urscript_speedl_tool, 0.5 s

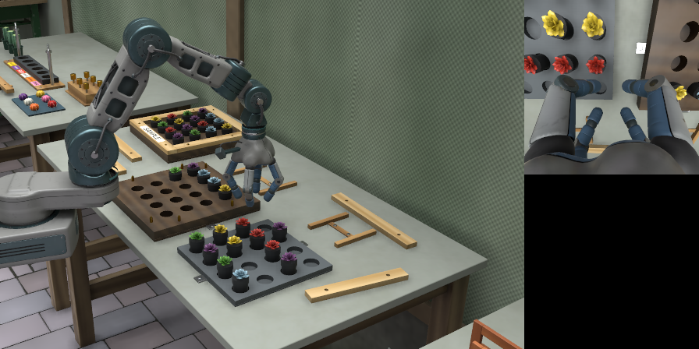R -13 793 1596, 0 100 0, 18 0 98, 55, tips 0 -37 158, 37 0 158, 0 37 158, -37 0 157. Base. Camera 894, 1 42 91, 100 -1 0

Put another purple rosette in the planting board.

speedl(in_tool([-0.142, -0.105, 0.023, 0.00, 0.00, 0.00]), a=5)
rq_move(167)
set_thumb([0.000, 0.000, 0.000])
set_index([0.000, 0.000, 0.000])
set_middle([0.000, 0.000, 0.000])
set_ring([0.000, 0.000, 0.000])
set_base([0.000, 0.000, 0.000])
